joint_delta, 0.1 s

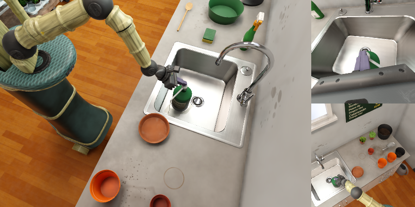R joints -28 61 -16 95 156 30 30, 720 221 61, 73 32 -61, 40 -92 0, 0. Torso joints 796. Camera 767 -321 862, -16 42 -89, 93 36 0

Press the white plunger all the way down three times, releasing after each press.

R500530499483508503499501
